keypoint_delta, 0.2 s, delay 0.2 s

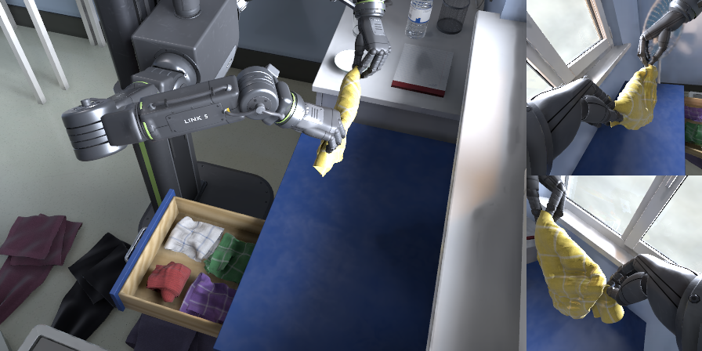R 103 728 701, 20 95 23, 97 -17 -15, 0, tips 13 38 102, 18 48 105, 4 45 105, -10 43 102, -23 44 92. L 178 713 870, -32 92 -23, -46 6 89, 0, tips 12 -35 106, 17 -43 106, 3 -40 106, -10 -38 102, -23 -40 91. Base. Camera 1217, -2 77 64, 100 3 0

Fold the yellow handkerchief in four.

R485556523509491525509491523t501512494i499489496m500497499r500499500l500500500 L473469490548517529545516518t503474489i500514494m502508496r500500500l500500500 B500500500
